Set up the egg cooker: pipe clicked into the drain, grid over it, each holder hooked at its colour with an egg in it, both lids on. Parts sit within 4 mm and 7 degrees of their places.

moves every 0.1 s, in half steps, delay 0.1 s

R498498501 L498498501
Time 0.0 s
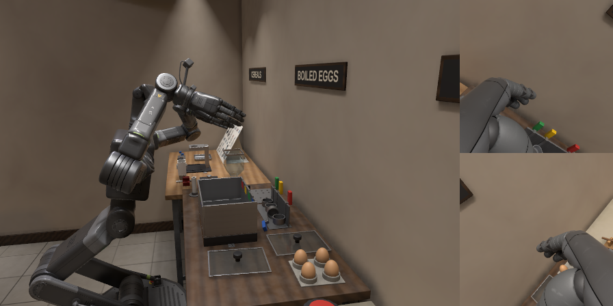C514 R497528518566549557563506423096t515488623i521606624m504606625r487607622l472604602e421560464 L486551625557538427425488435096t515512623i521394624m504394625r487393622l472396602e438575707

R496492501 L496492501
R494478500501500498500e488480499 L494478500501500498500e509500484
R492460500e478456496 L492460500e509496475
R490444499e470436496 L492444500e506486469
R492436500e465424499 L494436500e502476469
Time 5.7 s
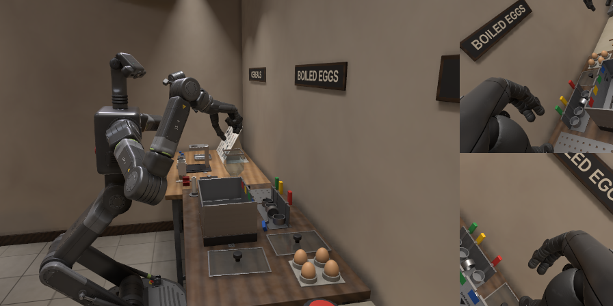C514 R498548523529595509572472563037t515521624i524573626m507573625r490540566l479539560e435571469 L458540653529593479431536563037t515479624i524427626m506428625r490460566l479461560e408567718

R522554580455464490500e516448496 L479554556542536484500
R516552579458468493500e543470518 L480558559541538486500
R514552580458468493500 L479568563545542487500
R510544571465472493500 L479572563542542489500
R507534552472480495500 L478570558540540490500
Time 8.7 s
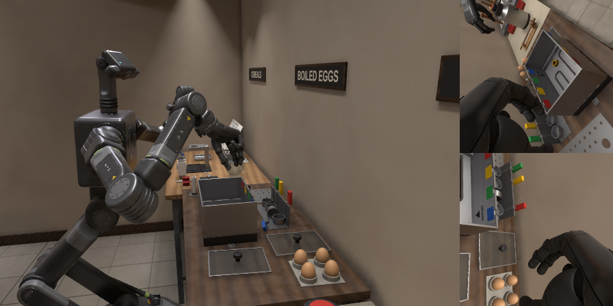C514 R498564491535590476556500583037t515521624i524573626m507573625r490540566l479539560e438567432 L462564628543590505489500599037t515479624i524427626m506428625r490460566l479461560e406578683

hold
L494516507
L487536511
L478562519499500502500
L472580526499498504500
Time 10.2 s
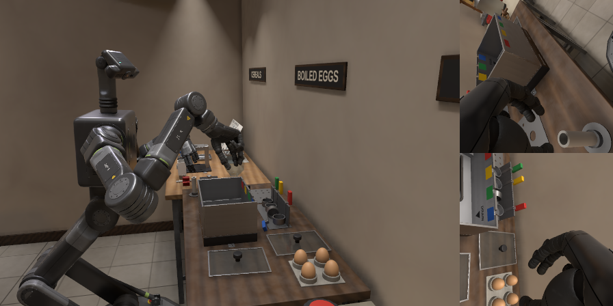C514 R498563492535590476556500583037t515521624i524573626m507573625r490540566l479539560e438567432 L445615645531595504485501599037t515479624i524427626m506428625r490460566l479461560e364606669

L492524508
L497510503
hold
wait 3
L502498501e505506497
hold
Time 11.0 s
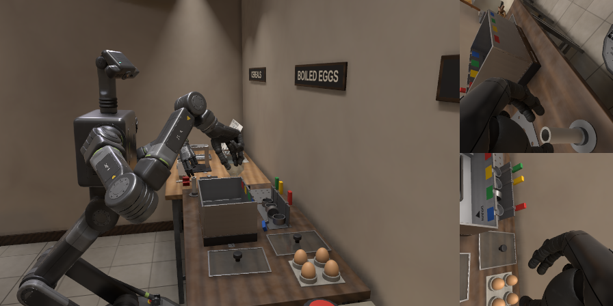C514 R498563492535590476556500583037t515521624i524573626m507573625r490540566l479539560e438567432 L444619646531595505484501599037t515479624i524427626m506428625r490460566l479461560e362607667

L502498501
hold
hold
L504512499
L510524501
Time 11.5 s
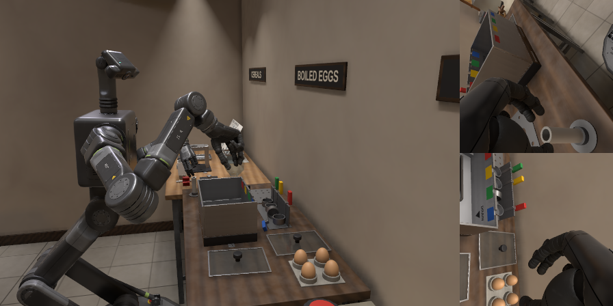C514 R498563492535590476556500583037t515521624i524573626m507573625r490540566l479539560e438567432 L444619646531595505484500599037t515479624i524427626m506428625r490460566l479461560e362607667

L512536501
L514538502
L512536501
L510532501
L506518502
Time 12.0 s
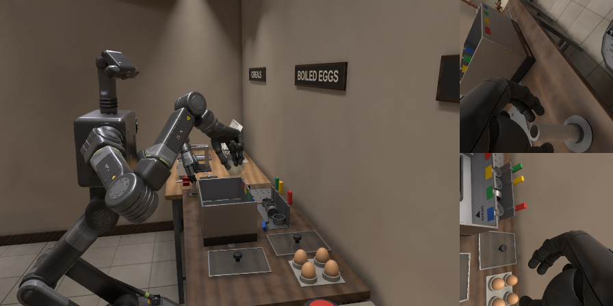C514 R498563492535590476556500583037t515521624i524573626m507573625r490540566l479539560e438567432 L447628646530595504484501599037t515479624i524427626m506428625r490460566l479461560e362609665

hold
hold
Lt500497500i500504500m501503500
Lt500495500i500506500m501505500
hold
Lt500496500i500506500m500505500
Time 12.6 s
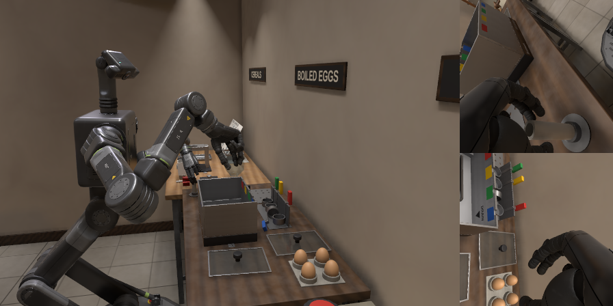C514 R498563492535590476556500583037t515521624i524573626m507573625r490540566l479539560e438567432 L447629647531595505484501599030t515476624i524431626m507431625r490460566l479461560e362610665

Lt500496500i500506500m500505500
Lt500496500i500506500m500505500
Lt500496500i500506500m500505500
Lt500501500i500501500m500505500
Lm500503500
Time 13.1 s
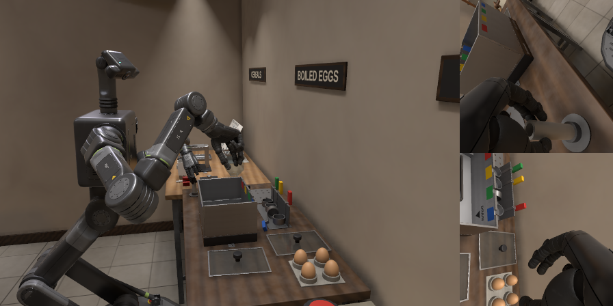C514 R498563492535590476556500583037t515521624i524573626m507573625r490540566l479539560e438567432 L447629647531595504484501599020t515472625i524438626m507438626r490460566l479461560e362610665

Lt500494499i499504499m500501499
Lt501487497i499506498m499502498r500500497l500500497
Lt500490498i499505499m499501499l501500497
L502496501t501491498m500503499r500500497
L502480501t501491498i499506499r500500497l501499497
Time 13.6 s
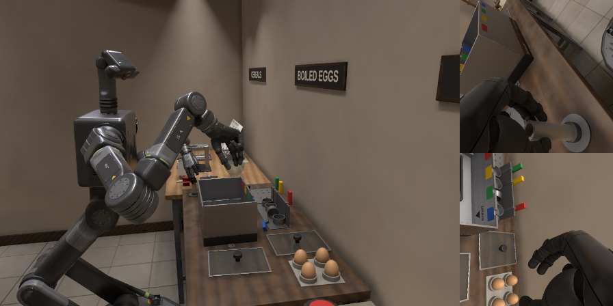C514 R498563492535590476556501583037t515521624i524573626m507573625r490540566l479539560e438567432 L447629647531595505484501599018t515471624i524439626m506438625r490460563l479461557e362610665

L502458499i499506498m500504498
L506440487r500500497
L512430472r500500497l500500498
L525426447500502500500t501490498i499506498l500500498e560486524
L537428425500504500500t501490497r500499497l500500498e581486524
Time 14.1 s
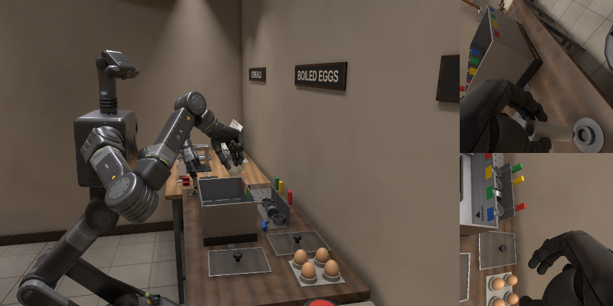C514 R498563492535590476556501583037t515521624i524573626m507573625r490540566l479539560e438567432 L449617643531595505484500599017t515471624i524439626m506439625r490460560l479460554e369606670

L543430410500508500500t501489497l500499498e602484521
L544430406500512500500i499507498m500504499e616480517
L543428408500516500500t501488497r500499499e627480505
L543426408498520499500l500499499e634476495
L544428406498522499500m500505498r499499499e632460494
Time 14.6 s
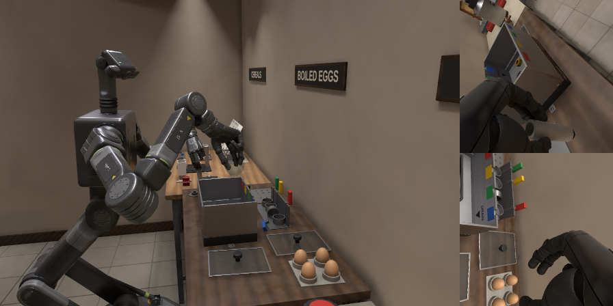C514 R498563492535590476556501583037t515521624i524573626m507573625r490540566l479539560e438567432 L458600622531595503493499600017t515471624i524439626m506438625r490459557l478459552e397602672

L544432406498524499500r499499499e631456482
L544440404498524499500e626460464
L546448398499526498500e620458456
L547464395499526498500e608462446
L548482393499526498500
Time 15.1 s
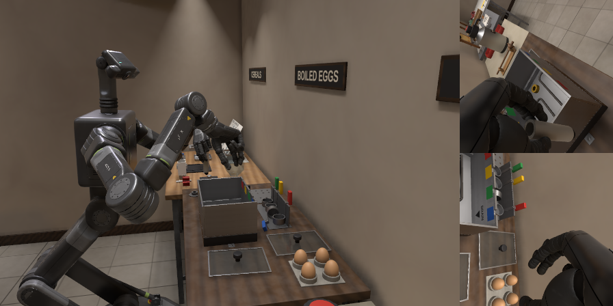C514 R498564492535590476556501583037t515521624i524573626m507573625r490540566l479539560e438567432 L469586598531595497513499599017t515471624i524439626m506439625r490458556l478458551e426591663

L548504391498526499500
L547524395498526499500
L544542398498524499500
L543554402499522498500
L540560405499518498500
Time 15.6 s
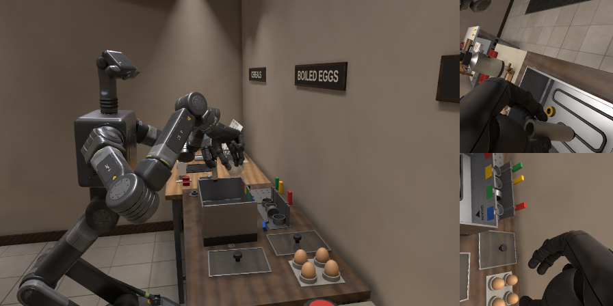C514 R498564492535590476556501583037t515521624i524573626m507573625r490540566l479539560e438567432 L480591572529595490533500594017t515471624i524439626m506439625r490458556l478458551e441592644

L540562407501516498500
L540562405498514499500e529496437
L543558404498510499500e529490437
L541554408
L538550413
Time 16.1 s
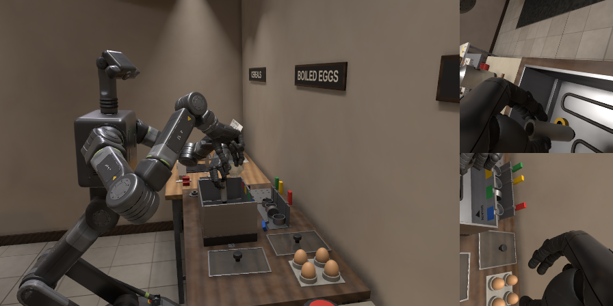C514 R498564492535590476556501583037t515521624i524573626m507573625r490540566l479539560e438567432 L490605548527595487544500590017t515471624i524439626m506439625r490458556l478458551e448591628

L531542432
L521530452
L511516476
L502504492t501490497m500504498r500499500
Lt501492498i499506498m500503499
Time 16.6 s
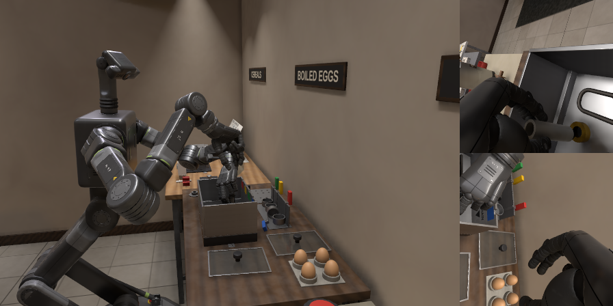C514 R498564492535590476556501583037t515521624i524573626m507573625r490540566l479539560e438567432 L495613535527595487544500590017t515471624i524439626m506439625r490458556l478458551e449591618

hold
hold
L499498502501500498500
L498498501500500500500
L497502503499500504500
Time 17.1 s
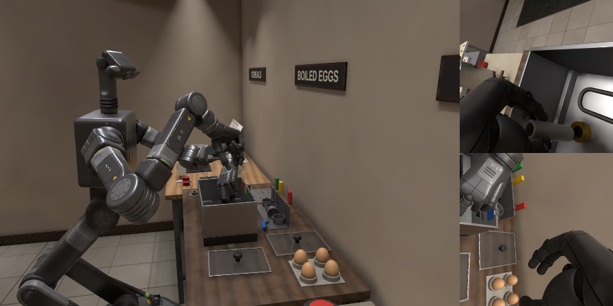C514 R498564492535590476556500583037t515521624i524573626m507573625r490540566l479539560e438567432 L495614535528595486544500590017t515471624i524439626m507438625r490457556l478458551e449592618

L497508505497500510500
L497512505t501490498i498507498
L497512503499500504500
L498512501
L499512502m500504498
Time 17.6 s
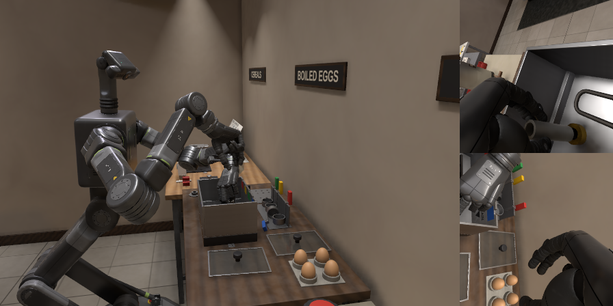C514 R498564492535590476556501583037t515521624i524573626m507573625r490540566l479539560e438567432 L495616536524596486544503590017t515471624i524439626m507438625r490457556l478458551e449593618

L498512501
L498512501t501489497
hold
hold
hold
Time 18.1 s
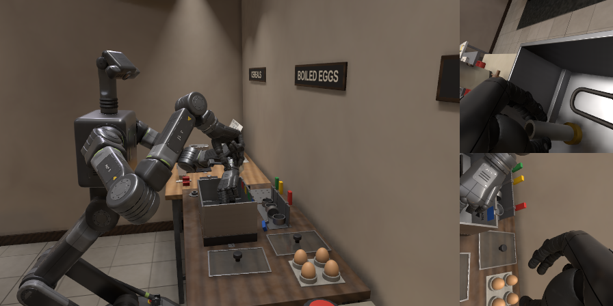C514 R498564492535590476556501583037t515521624i524573626m507573625r490540566l479539560e438567432 L495619536524596486544503590017t515471624i524439626m507439625r490457556l478458551e448594618

hold
hold
L497498503
L495498503
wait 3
Lt501492498i499506498m499503499
Lt500497500i500502500m500501500
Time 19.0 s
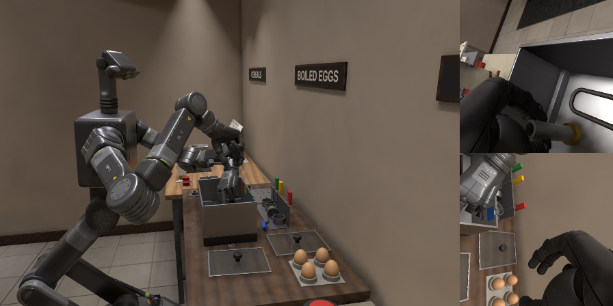C514 R498564492535590476556501583037t515521624i524573626m507573625r490540566l479539560e438567432 L495619536524596486544503590017t515471624i524439626m507439625r490457556l478458551e448594618

Lt500501500i500499500m500499500
Lt500501500i500498500
Lt500502500i500498500m500498500
Lt500502500i500497500m500497500
Lt500505500i500493500m500494500r500501501l500501501
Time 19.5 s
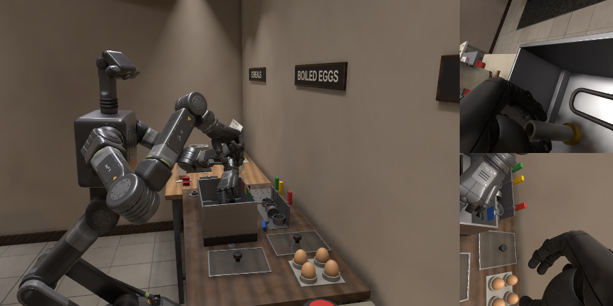C514 R498564492535590476556501583037t515521624i524573626m507573625r490540566l479539560e438567432 L495619536524596486544503590022t515473625i524437626m507437625r490457556l478458551e448594618

Lt500503500r500500503l500500503
Lt500501499r500501504l500501504
Li500499499r500503505l501503504
L498496501499500502500t500499500r500503504l501502505
L499486502504500507500r500502504
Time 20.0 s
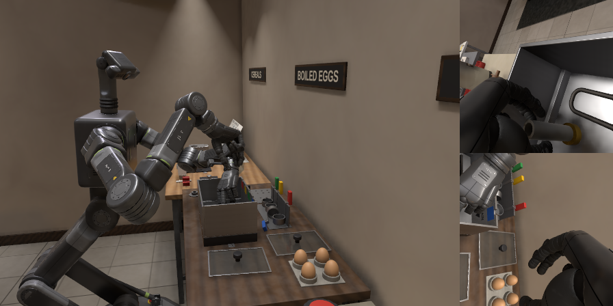C514 R498564492535590476556501583037t515521624i524573626m507573625r490540566l479539560e438567432 L495619536524596486544503590030t515476624i524431625m507431625r490460561l478460555e448594618

L500472500509500513500r500500502
L502462499514500518500r500500502l500500502e531448477
L501458498513500520500t500497500i500502500m500503500r500499502e535436478
L502464501512500518500t500494500i500504500m500505500e529440483
L500472500509500513500e518456486
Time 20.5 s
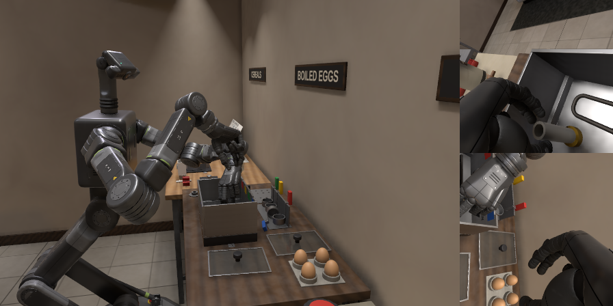C514 R498564492535590476556501583037t515521624i524573626m507573625r490540566l479539560e438567432 L495613536511599494544501590027t515474625i524432625m507432625r490460565l478461559e454583614

Lt500495500i500504500m500505500e511476490
L498494501501500502500t500496500i500504500m500505500
L498506501t500495500i500504500m500505500
L498514501t500495500i500504500m500505500e501498502
L499522502t500495500i500504500m500505500e501498504
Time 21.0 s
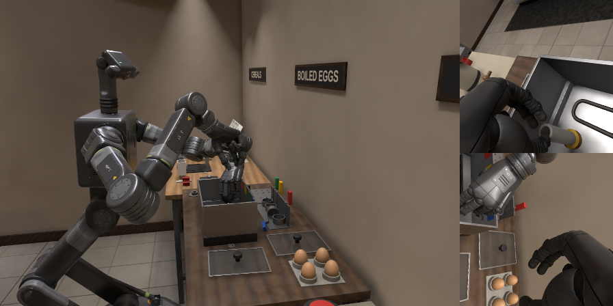C514 R498564492535590476556501583037t515521624i524573626m507573625r490540566l479539560e438567432 L495611536507600497544500590012t515467625i524438625m507440625r490460566l478461560e455580613

L499522502t500495500i500504500m500505500e500496506
L499528504t500499500i500504501m500504501e501500504
L498536506t500499499i500504500e498502506
L500538506i500505500m500503501e499504504
L500540506t502498499i500505499m500500501e499506504
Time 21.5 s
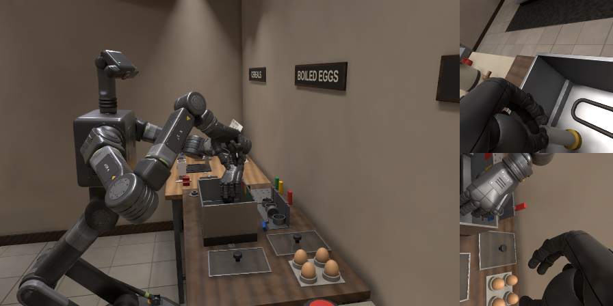C514 R498563492535590476556500583037t515521624i524573626m507573625r490540566l479539560e438567432 L494613535508600496544500590004t514465624i524444626m506448624r490460566l478461560e456578615

Lt502493499i499503499m500499501
L504536509t502488497i499504498m500501500r500500497l501500497
L504522507t503485496i498505498m500502499e499500502
L502508507i499505498r500500498l501500498e503492503
L501494504t502493498i499501499m500496501
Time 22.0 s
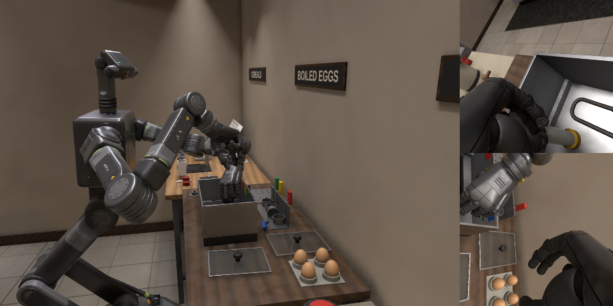C514 R498563492535590476556500583037t515521624i524573626m507573625r490540566l479539560e438567432 L495613536508600497544499590001t513463624i524444626m506450623r490460563l479461557e457576616

L499486502t502505500i500493499m500487502r500500502l500500502
L498484501t501512501i501488500m500482503
L498490501t500514501i501487500m500485501r500500502
L497508503t500510501i500492501r500500502l500500501
L497526503i499497500m500497500r500500501
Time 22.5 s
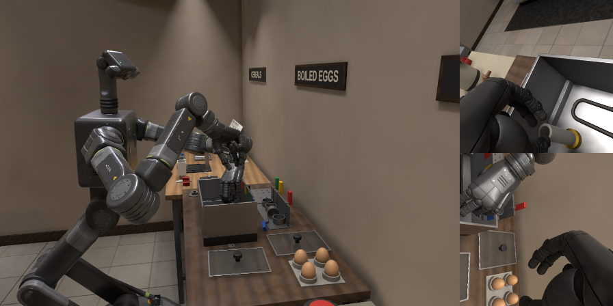C514 R498564492535590476556501583037t515521624i524573626m507573625r490540566l479539560e438567432 L495611536507600497544499590026t515473624i525432625m506433625r490460565l479461559e457575616

L498534501
L498532501
L498518501
hold
hold
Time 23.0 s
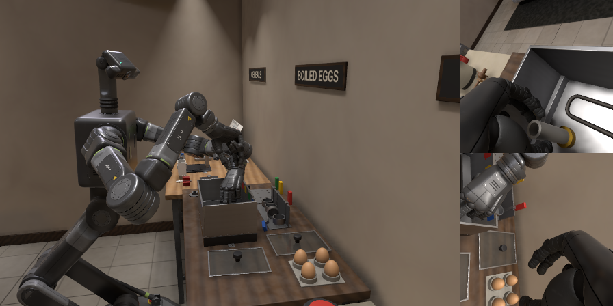C514 R498564492535590476556501583037t515521624i524573626m507573625r490540566l479539560e438567432 L495618536507600497544500590030t515476625i524431625m506431625r490460566l479461559e456578616

Lt500496500i500503500m500503500
Lt500494500i500505500m500505500
Lt500494500i500505500m500505500
Lt500495500i500505500m500505500
Lt500500499i500505500m500505500
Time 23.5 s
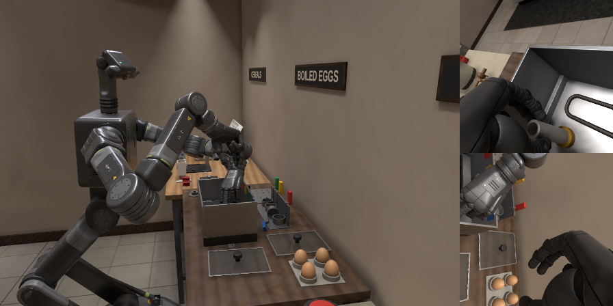C514 R498564492535590476556501583037t515521624i524573626m507573625r490540566l479539560e438567432 L495618536507600497544500590020t515471625i524436625m506436626r490460566l479461559e456578616

Lt500501500i500505500m500501500
Li500505500
Lt500499500i500502500m500502499
Lt500494499i499502499m500504499
Lt501490497i499504498m500506498r500500497l501500497
L499498502t500492498
L499494502t500492498r500500497
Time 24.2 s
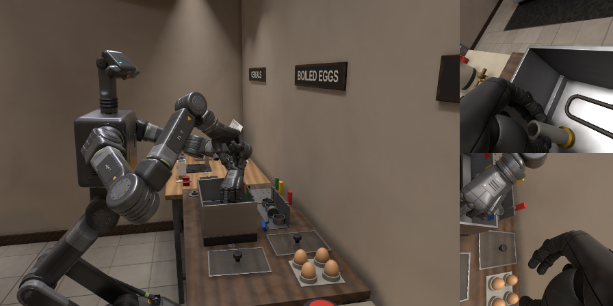C514 R498564492535590476556501583037t515521624i524573626m507573625r490540566l479539560e438567432 L495618536507600497544500590017t515470624i524440625m507437626r490460564l479461557e456578616

L499492502r500500497l501500497
L499492502r500500497
Lt500492498i499505499m499506498
L498492501t500491497i499506498m499507497r500500497l500500498
Lt500489497m499508497l500500498
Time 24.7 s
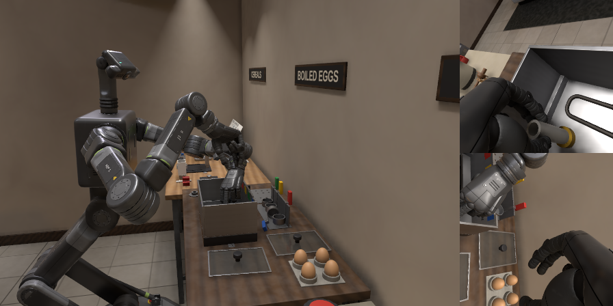C514 R498564492535590476556501583037t515521624i524573626m507573625r490540566l479539560e438567432 L495618536507600497544500590016t515470624i524440626m506437626r490460560l479461554e456578616

Lr500499497
Lt500495499i499503499m500504499r500500499
Lt500501500i500499500m500499500r500500502l500500501
Lr500500502
Lt500502500i500498500m500498500
Lt500502500i500498500m500498500
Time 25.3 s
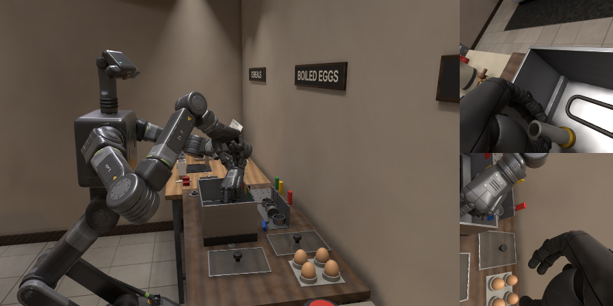C514 R498564492535590476556500583037t515521624i524573626m507573625r490540566l479539560e438567432 L495617536507600497544500590019t516472624i524439625m506436626r491460560l479461554e456578616

Lt500503500i500497500m500497500
Lt500505500i500492500m500494499r500500502l500500502
Lt500503500m500496499l500500503
Ll500500503
Lr500500502l500500503
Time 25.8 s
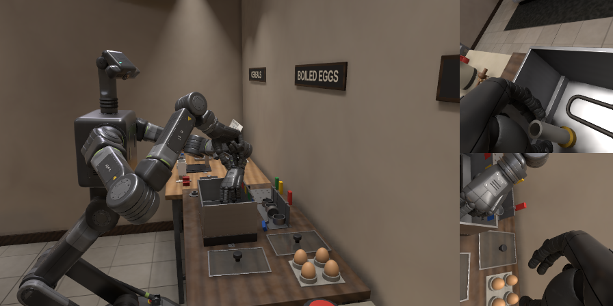C514 R498564492535590476556501583037t515521624i524573626m507573625r490540566l479539560e438567432 L495617536507600497544500590031t515476624i524430625m506430625r491460562l479461557e456578616

hold
Lr500500502
L498488501r499500502l500500502
L498468501
L500448508r500500502
L501440519
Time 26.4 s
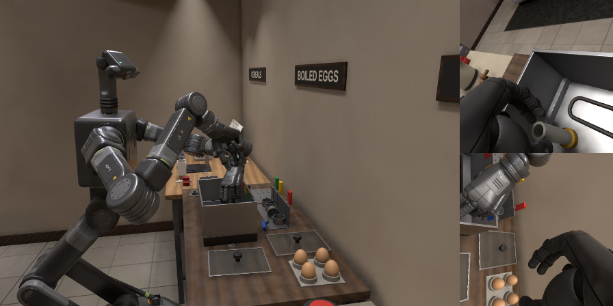C514 R498564492535590476556501583037t515521624i524573626m507573625r490540566l479539560e438567432 L495612536507600497544500590031t515476624i524430625m506430625r490460565l478461560e456576616

L505446543t500499500i500501500l501500500
L511456575499498502500t500494499i499503499m500502499r500500499l501500499
L515470606499492502500t500498500i500503500m500502500r499500500l501500500e493486573
L517480621499486502500t500498500i500501500m500501500e483490587
L518484625501480502500t500495499i500503500m500503500r500499499l500500499
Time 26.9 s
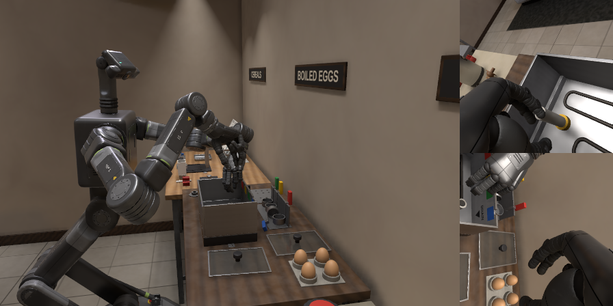C514 R498564492535590476556500583037t515521624i524573626m507573625r490540566l479539560e438567432 L498603554507600497540500592026t515473624i524432625m506432625r490460565l479461560e455572630

L519486623501476502500t499500500i500501500m501500500r500500501l500501500
L519486621501474504500t500496499i500503499m500502499r500499500l500500499
L521486624501472504500t500503501i500499501m500500501r500500501l500500501
L521486624499472504500
L521490624499470502500i500499501m500500501
